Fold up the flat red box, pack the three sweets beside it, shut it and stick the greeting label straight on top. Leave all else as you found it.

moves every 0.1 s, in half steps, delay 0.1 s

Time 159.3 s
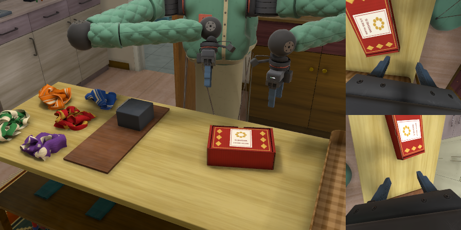C531 R525661557492587451485450415070e404617599 L585665534500600499556501583070e698599583

L537474513502516499500
L511488506
hold
hold
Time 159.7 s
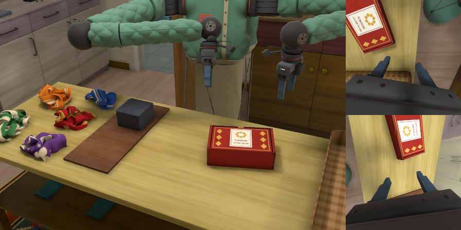C531 R525661557492587451485450415070e404617599 L592660536499600500564500577070e706599591

hold
hold
hold
hold
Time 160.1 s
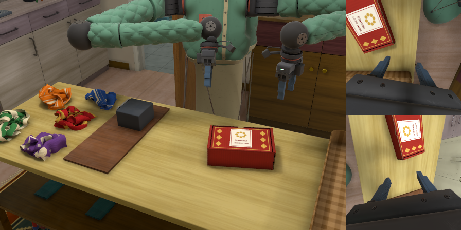C531 R525661557492587451485450415070e404617599 L592661536500600500564500577070e706599591

hold
hold
hold
hold
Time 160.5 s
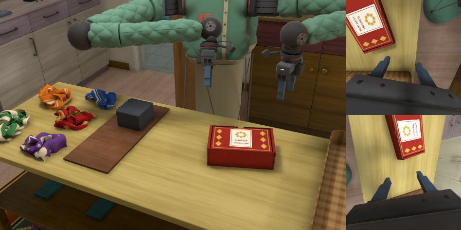C531 R525661557492587451485450415070e404617599 L592661536500600500564500577070e706599591

hold
hold
hold
